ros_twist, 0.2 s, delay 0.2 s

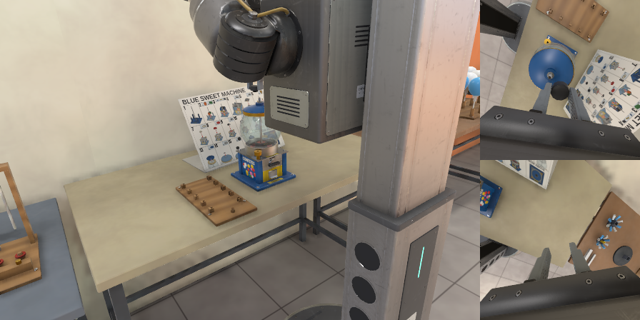R 424 -401 381, 19 -8 -98, 67 -72 19, 37. L 432 -16 323, 0 0 -100, 97 26 0, 33. Base. Camera -448 605 497, 79 -49 -37, -55 -84 -7

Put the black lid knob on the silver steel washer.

right_twist: {linear: {x: 0.000, y: 0.000, z: 0.000}, angular: {x: 0.00, y: 0.00, z: 0.00}}
right_gripper: {position: 0.037}
left_twist: {linear: {x: -0.003, y: 0.000, z: -0.001}, angular: {x: 0.00, y: 0.00, z: 0.00}}
left_gripper: {position: 0.001}
cmd_vel: {linear: {x: 0.000, y: 0.000}, angular: {z: 0.00}}
